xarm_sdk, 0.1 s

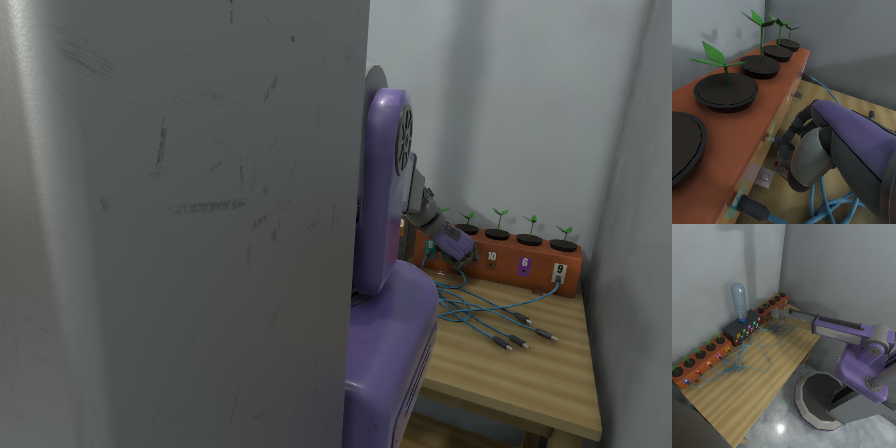R 779 -78 35, 44 0 -90, -5 -100 -3, 0, tips 17 37 105, 19 57 103, 7 33 70, -8 28 63, -17 31 56. Base. Camera -294 -174 444, 89 35 -30, 38 -92 5
arm.set_servo_cartesian([778.6, -78.2, 35.2, -178.2, -25.9, -3.4])
arm.set_gripper_position(0)
arm.move_thumb(17.0, 37.2, 104.5)
arm.move_index(19.2, 56.6, 102.7)
arm.move_middle(7.0, 32.5, 69.6)
arm.move_ring(-7.5, 28.4, 63.1)
arm.move_little(-17.4, 30.7, 56.3)
base.move(0.0, 0.0, 0.0)

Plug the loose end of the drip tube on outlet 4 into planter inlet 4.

arm.set_servo_cartesian([789.0, -77.3, 35.3, -178.3, -26.0, -2.8])
arm.set_gripper_position(2)
arm.move_thumb(22.0, 62.7, 83.1)
arm.move_index(25.3, 34.8, 82.8)
arm.move_middle(7.0, 32.8, 69.5)
arm.move_ring(-7.8, 28.5, 61.7)
arm.move_little(-16.8, 30.7, 57.3)
base.move(0.0, -0.2, 0.0)
